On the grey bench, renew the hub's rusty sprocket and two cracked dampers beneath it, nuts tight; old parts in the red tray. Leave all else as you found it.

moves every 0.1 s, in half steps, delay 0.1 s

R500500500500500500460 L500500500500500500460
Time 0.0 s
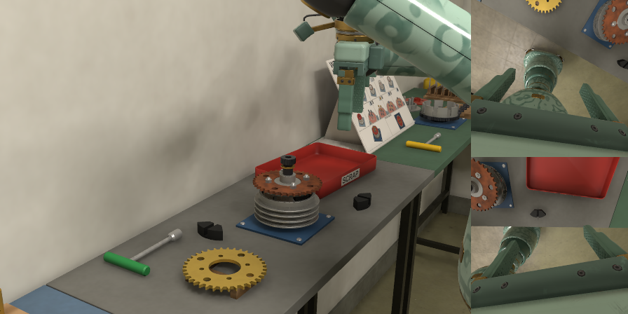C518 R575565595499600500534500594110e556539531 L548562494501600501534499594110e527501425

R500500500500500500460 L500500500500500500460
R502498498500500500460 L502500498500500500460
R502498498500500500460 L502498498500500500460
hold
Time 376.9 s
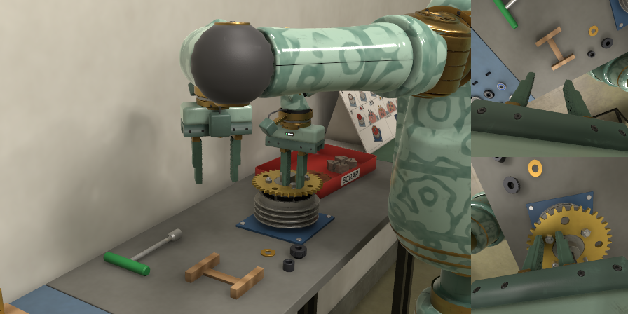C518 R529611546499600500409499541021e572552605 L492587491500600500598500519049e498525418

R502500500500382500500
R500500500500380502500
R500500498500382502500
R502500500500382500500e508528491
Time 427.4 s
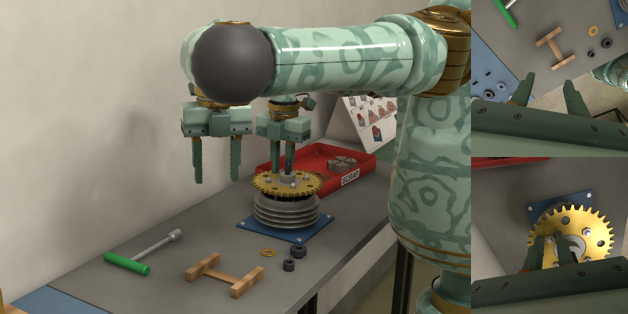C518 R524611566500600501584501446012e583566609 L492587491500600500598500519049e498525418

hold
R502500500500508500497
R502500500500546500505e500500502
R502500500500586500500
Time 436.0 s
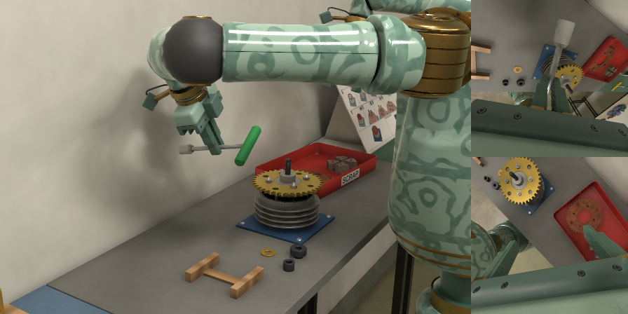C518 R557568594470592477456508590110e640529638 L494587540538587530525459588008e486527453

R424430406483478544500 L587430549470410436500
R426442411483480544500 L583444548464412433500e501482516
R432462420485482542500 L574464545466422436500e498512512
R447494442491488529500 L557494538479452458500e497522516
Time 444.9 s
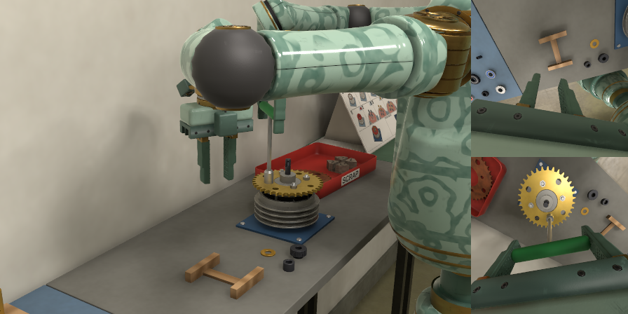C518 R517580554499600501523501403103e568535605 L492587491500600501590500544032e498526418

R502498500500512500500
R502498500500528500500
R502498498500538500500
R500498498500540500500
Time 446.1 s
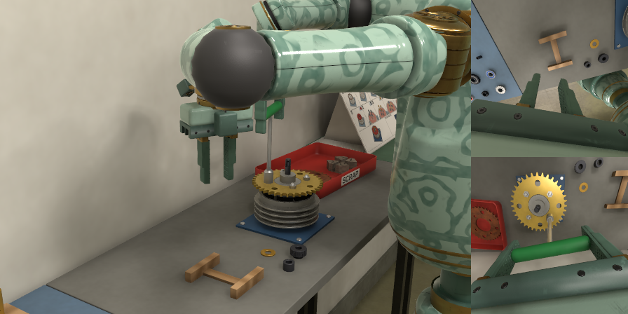C518 R517580554499600502459502409103e568527605 L492587491500600501590500544032e498526418

R501498496498522500500
R501498496498520500500
R501498496498518500500
R501498496498518500500
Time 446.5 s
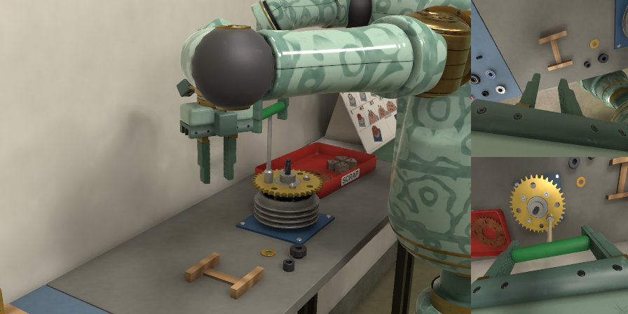C518 R517580554499600502448502415103e568526605 L492587491500600501590500544032e498526418

R503498496498520500500
R503498496498520500500
R501498496498520500500
R501498496498520500500
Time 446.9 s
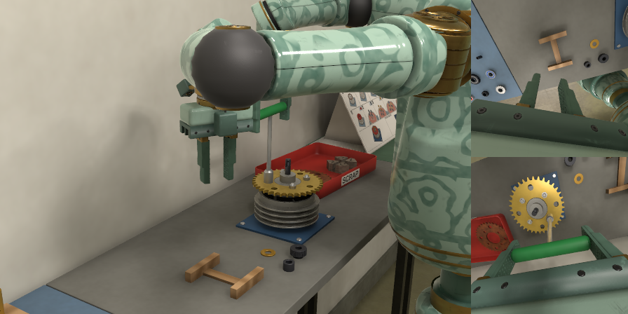C518 R517580554499600502441502420103e568525605 L492587491500600501590500544032e498526418

R501498496498520502500
R501498496498520502500
R501498496498520500500
R501498496498522500500
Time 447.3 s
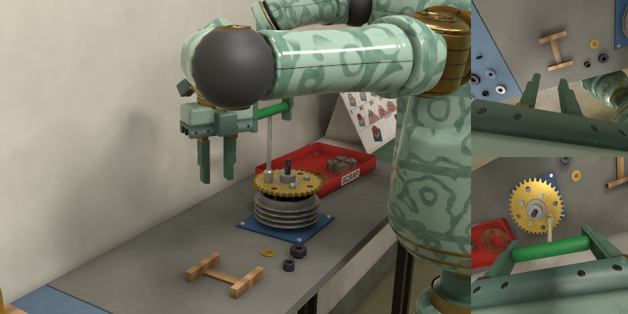C518 R517580554500600502434502425103e568524605 L492587491500600501590500544032e498526418

R501498496498522502500
R501498496498522502500
R501498496498522502500
R501498496498522502500
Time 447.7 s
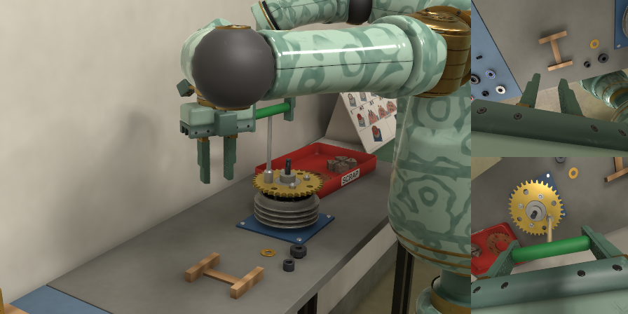C518 R517580554500600502427501432103e568523605 L492587491500600501590500544032e498526418

R501498496498522502500
R500498498500498500500
hold
hold
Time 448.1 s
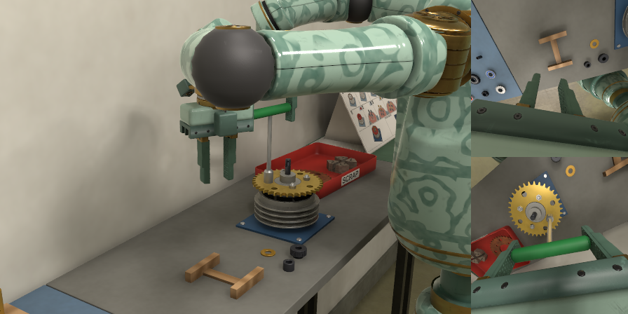C518 R517580554500600502422501437103e568522604 L492587491500600501590500544032e498526418

R502498500
hold
R502494500
R500478500
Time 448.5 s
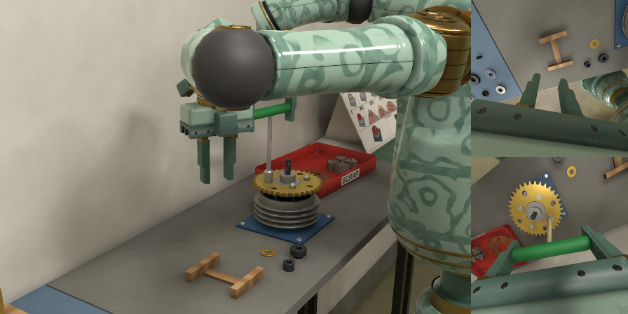C518 R517580554500600502424501435103e568523605 L492587491500600501590500544032e498526418

R500458500
R502448500
R506448501500492500500
R525448506500456500500
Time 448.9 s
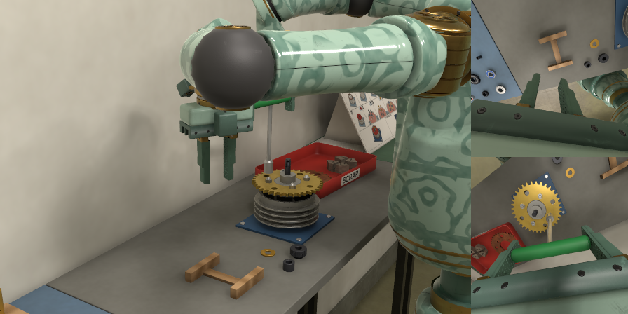C518 R517573554500600502424501435103e568518604 L492587491500600501590500544032e498526418

R551450512498416500500
R578466517498394500500
R590490521498390498500
R572520516500390498500
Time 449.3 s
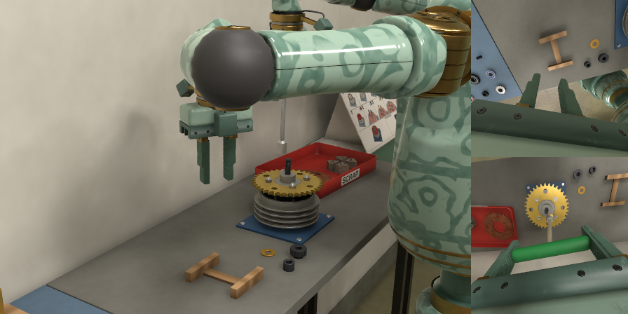C518 R524564556499600501456501410103e574517611 L492587491500600501590500544032e498526418

R547546510500400498500
R524548504500436498500
R508538501500476500500
R502524498
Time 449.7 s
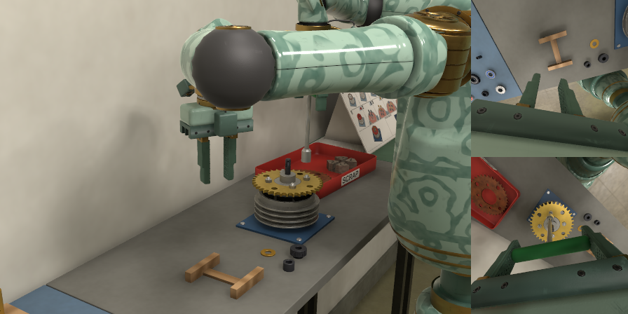C518 R537571559499600501532501405103e578529617 L492587491500600501590500544032e498526418

R502514498
R502506498
R500502500
hold
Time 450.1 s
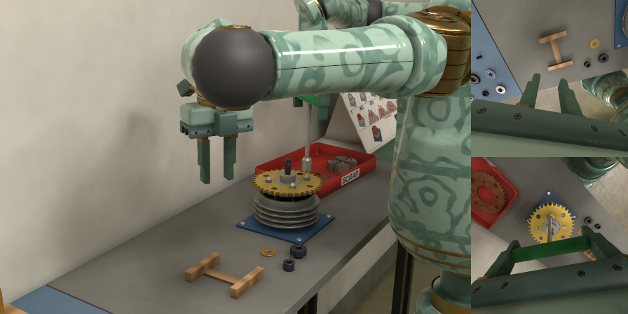C518 R537575559499600501533501406103e579533618 L492587491500600501590500544032e498526418

hold
R502498498
R503502496500506500500
R503506494500510498500
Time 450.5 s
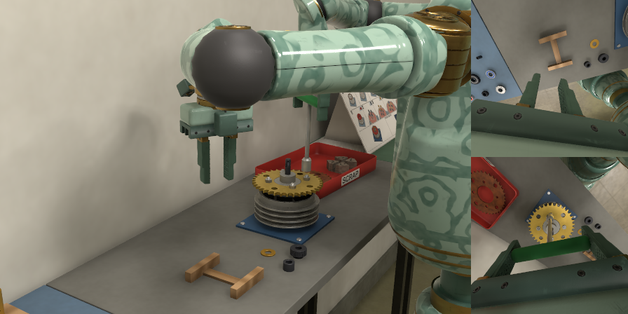C518 R537575559499600501533501406103e578533618 L492587491500600501590500544032e498526418

R503508496e497508495
R502508498e498512498
R502508498e498512498
R500508498
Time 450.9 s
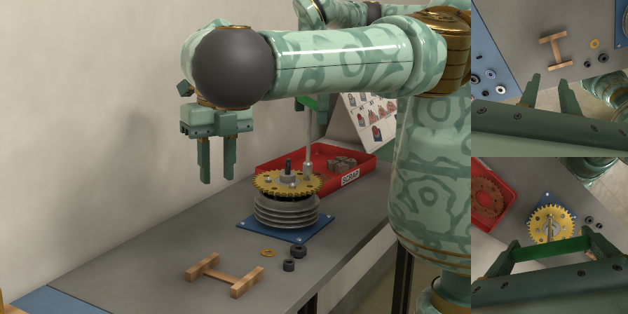C518 R538577558500600501529501404103e578534617 L492587491500600501590500544032e498526418

R500508500
R500510500
R502510500
R502508498500502500500
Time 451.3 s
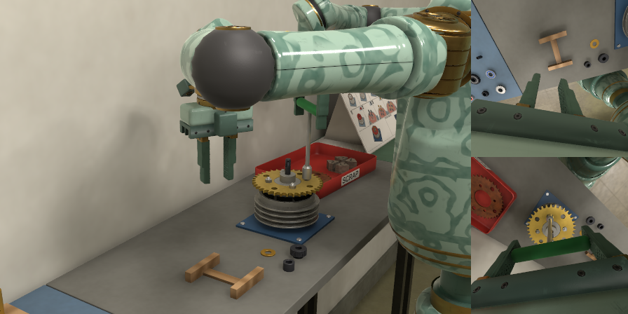C518 R537580558499600501529501404103e578536617 L492586491500600501590500544032e498526418

R502504498
R500500498500500500500
hold
hold
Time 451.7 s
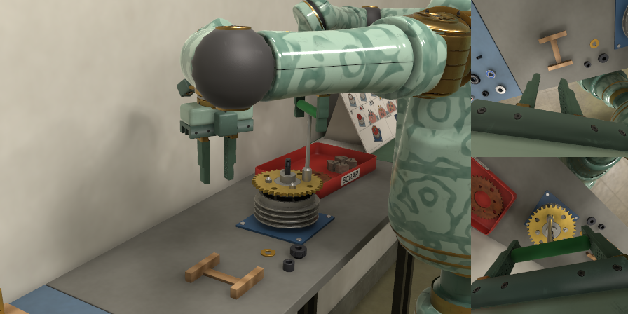C518 R538580558499600501528502404103e578537617 L492587491500600501590500544032e498526418

R502500500500516500500
R502500498500532500500
R502500498500540500500
R502500498500542500500
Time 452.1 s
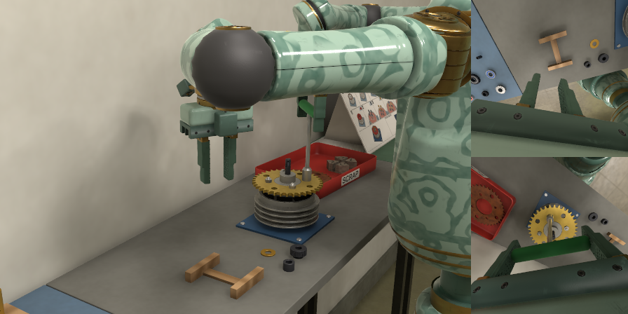C518 R538580558499600501515502401103e578536617 L492587491500600501590500544032e498526418

R500500500498542500500
R500500498498542500500
R500500498500542500500
R500500498500542500500
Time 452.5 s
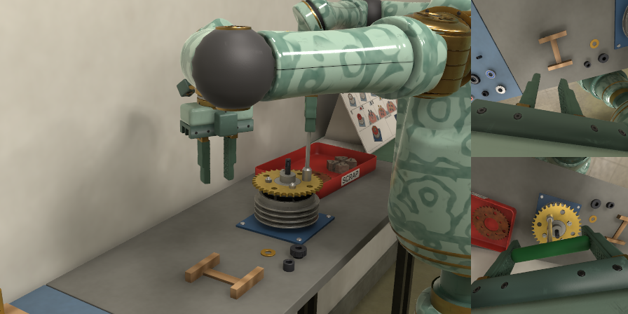C518 R538580558500600501490501401103e578532617 L492587491500600501590500544032e498526418

R500500498500542500500
R500500498500542500500
R502500498500534500500
R502500498500524500500e500500500
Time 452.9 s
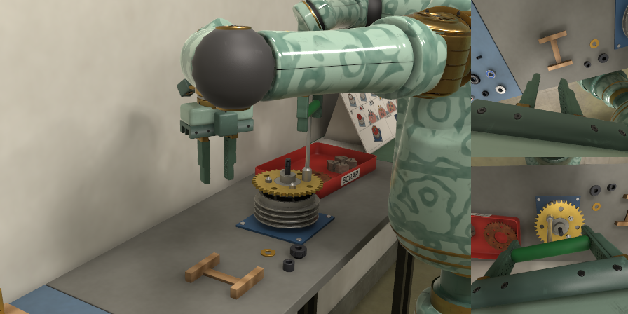C518 R538580558500600501461501408103e578529617 L492587491500600501590500544032e498526418

R500500500500520500500
R500500500498520500500
R500500500498520500500
R500500498500518500500
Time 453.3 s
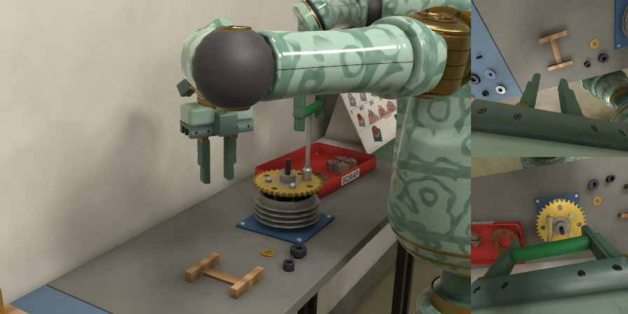C518 R538580558500600501452501413103e578529617 L492586491500600501590500544032e498526418

R500500498500520500500
R500500498500520500500
R500500498500520500500
R500500500500520500500
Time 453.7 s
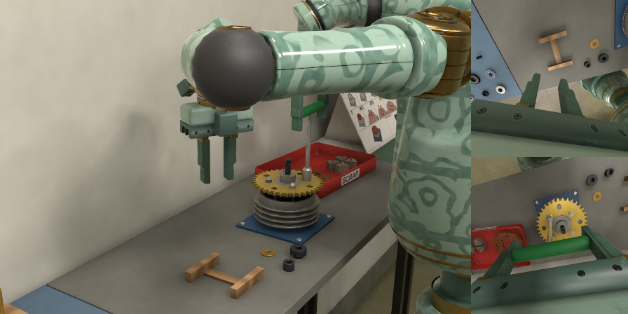C518 R538580558500600501444501417103e578527617 L492586491500600501590500544032e498526418

R502500500500522500500
R502500500500522500500
R500500498500520500500
R500500498500520500500
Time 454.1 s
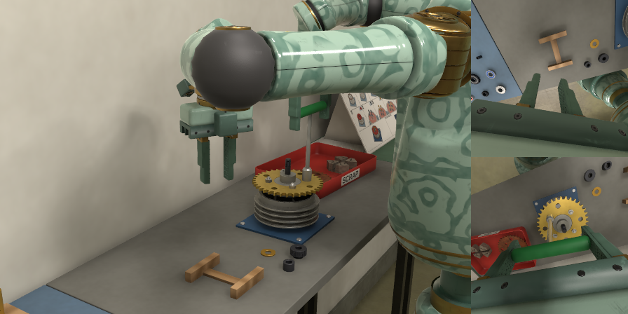C518 R538580558500600501436501423103e578526617 L492587491500600501590500544032e498526418

R500500500500522500500
R500500500500522500500
R500500500500522500500
R500498500500498500500
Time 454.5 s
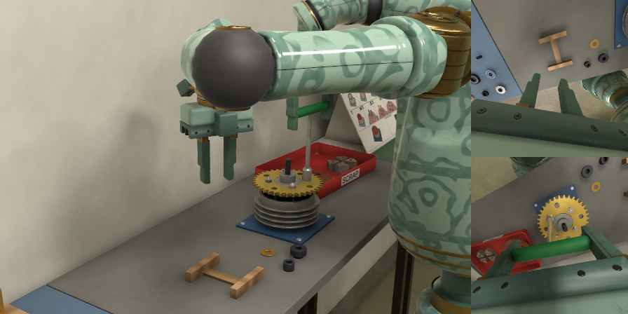C518 R538580557500600501430501429103e578525617 L492587491500600501590500544032e498526418

hold
hold
hold
hold
R502478498
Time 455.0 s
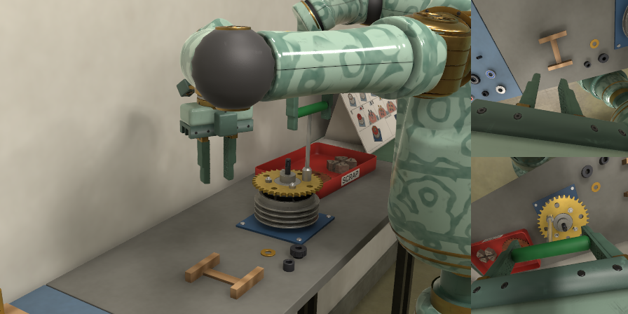C518 R538580558500600501431501428103e578525617 L492587491500600501590500544032e498526418

R502458498
R500448500
R498450498500492500500
R490460486500456500500
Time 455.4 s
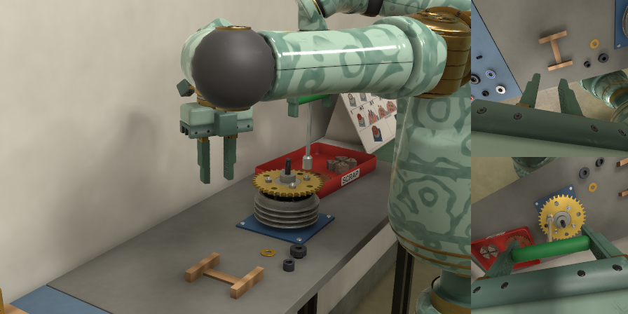C518 R538572557500600501431501427103e579520617 L492586491500600501590500544032e498526418

R480472472500416500500
R470486461500394500500
R467498454500390500500e456554458
R472510461500392502500
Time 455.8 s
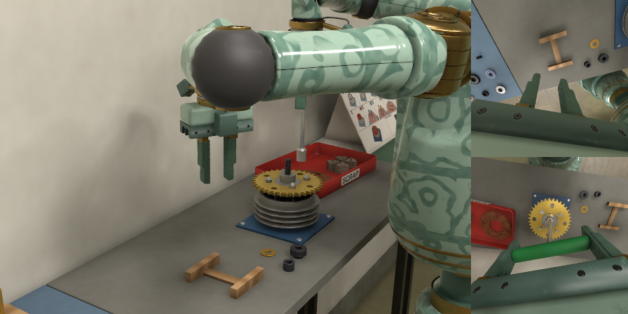C518 R533568551500600502486501401103e574521612 L492587491500600501590500544032e498526418

R481518470500400502500
R490524484500436502500
R497528493500476500500
R500524500
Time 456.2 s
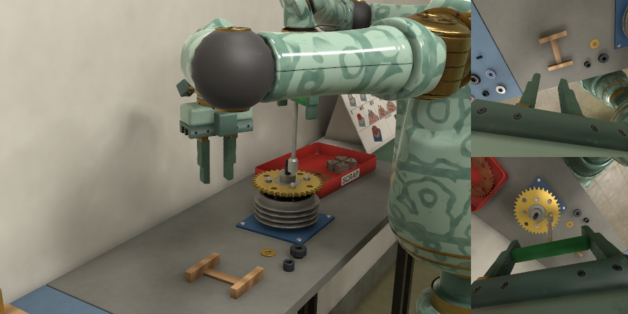C518 R529572546499600501543502410103e568533605 L492586491500600501590500544032e498527418

R502516500
R502506500
hold
hold
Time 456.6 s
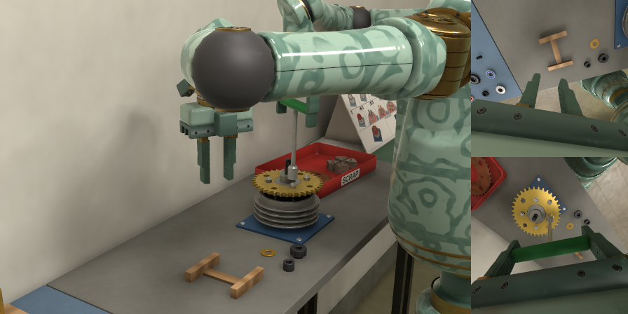C518 R529575546499600501543502410103e568536605 L492587491500600501590500544032e498527418

R502500500
R500504500500502500500
R500508498
R500510498500502498500
R502510498
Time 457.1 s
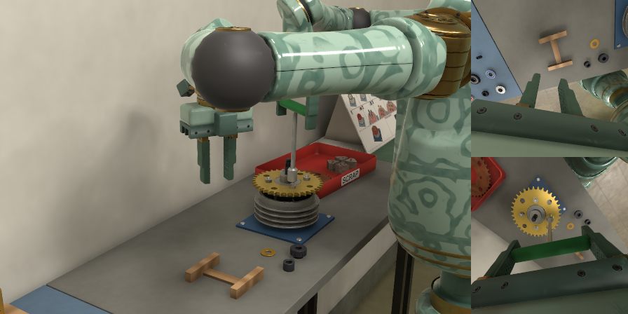C518 R529576546499600501542502409103e568537605 L492587491500600501590500544032e498527418

R502508500
R502508500
R500508500
R500510500
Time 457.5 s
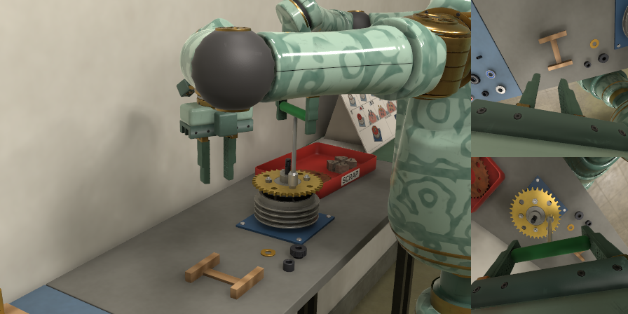C518 R529579546500600501542501409103e568539605 L492587491500600501590500544032e498527418

R502510500
R502508500
hold
R500498500
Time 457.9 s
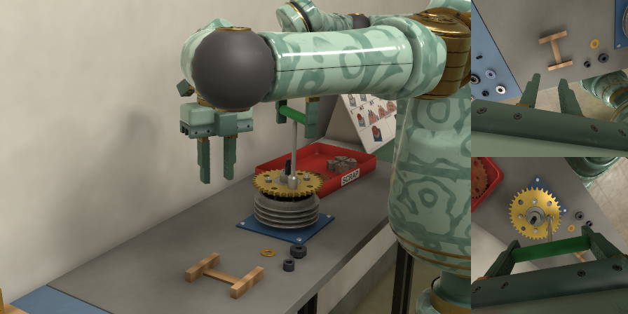C518 R529580546500600501542501409103e568540605 L492586491500600501590500544032e498527418

hold
hold
hold
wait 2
R502498498500516500500
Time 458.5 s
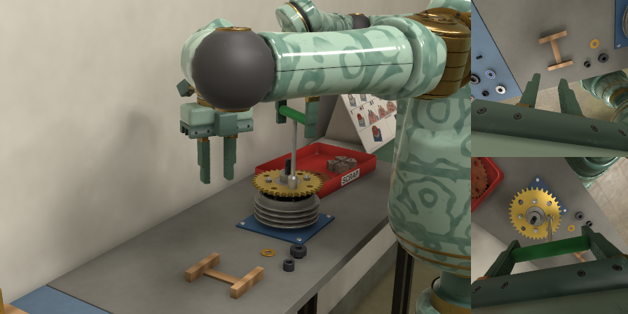C518 R529580546500600501542501409103e568540605 L492587491500600501590500544032e498527418

R502498498500532502500
R502498498500538500500
R502498498500540500500
R502498498500542500500
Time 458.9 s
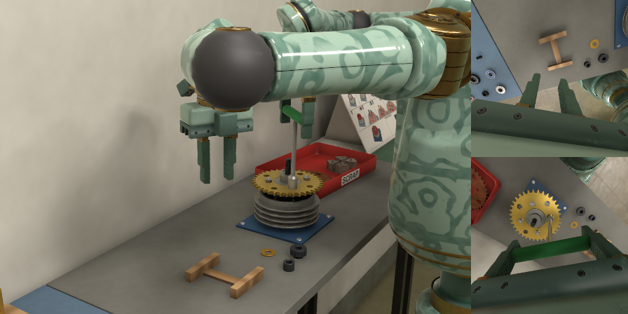C518 R529580546499600501525502403103e568538605 L492586491500600501590500544032e498527418

R502498498498542500500
R502498498498540500500
R500498498500542500500
R500498498498542500500
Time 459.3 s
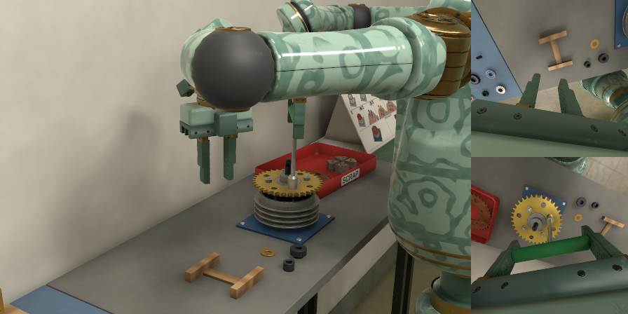C518 R529580546500600501497501400103e568534606 L492587491500600501590500544032e498527418

R500498498498542500500
R502498498500534500500
R502498498500524500500e500498500
R502498498498518500500
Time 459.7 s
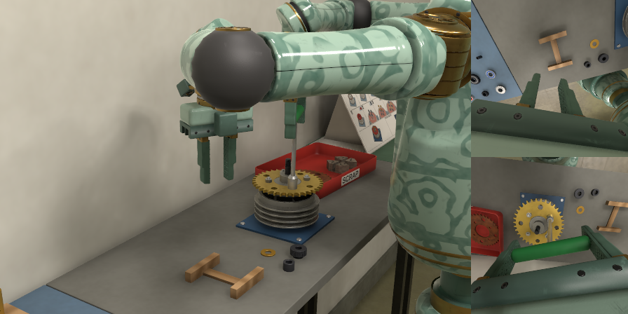C518 R529580546500600501472501404103e568531606 L492587491500600501590500544032e498527418

R500498498498518500500
R500498498498520500500
R502498498498520500500
R502498498498520500500
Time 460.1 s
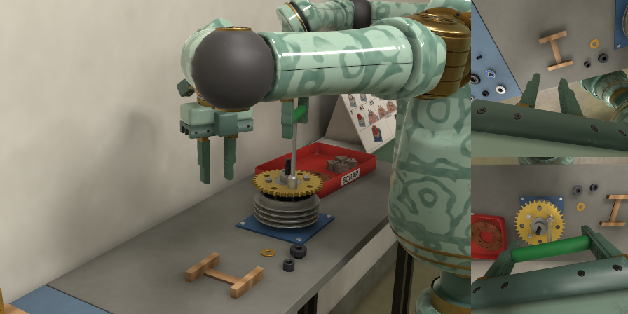C518 R529580546500600501463501407103e568531606 L492586491500600501590500544032e498527418

R502498498498520500500
R502498498498520500500
R502498498498520500500
R500498498498520500500
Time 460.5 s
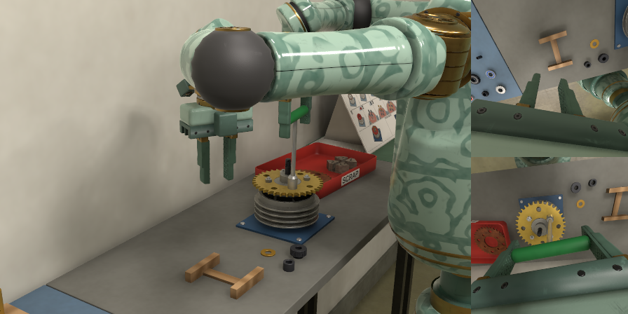C518 R529580546500600501455501411103e568530606 L492587491500600501590500544032e498527418

R500498498498520500500
R502498498500520500500
R502498498500520500500
R502498498498522500500
